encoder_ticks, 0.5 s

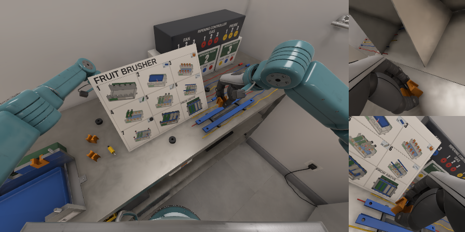R joints 62 45 -46 125 50 -91 44, 477 -171 1022, 0 0 -100, 96 29 0, 16, tips 15 30 124, 21 61 125, 4 61 126. L joints 76 24 -65 28 105 -77 -89, 607 249 867, 0 0 -100, -12 99 0, 17, tips 16 -32 124, 21 -64 125, 4 -63 125. Torso joints 311. Base. Head 0 52. Camera 143 0 1360, 62 0 -78, 0 -100 0
2753,2560,1520,3476,2622,1008,2549,16,15,30,124,21,61,125,4,61,126,2916,2318,1303,2366,3242,1169,1037,17,16,-32,124,21,-64,125,4,-63,125,311,0,0,2048,2047,2635

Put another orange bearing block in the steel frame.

2753,2560,1519,3476,2622,1007,2550,1,16,49,118,20,49,121,4,54,122,2934,2403,1262,2519,3273,1197,1158,1,16,-50,118,20,-53,122,4,-56,123,311,0,0,2048,2047,2635
